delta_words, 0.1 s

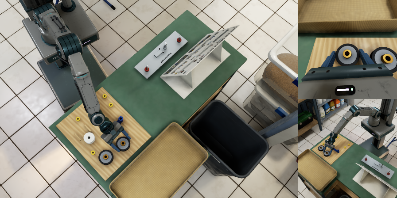R -80 1455 278, 55 71 -44, -63 1 -78, 75. Base. Camera 1486, 4 94 34, 100 -4 0

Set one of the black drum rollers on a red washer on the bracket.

R up 26 away 2 tipaway 0 close 10
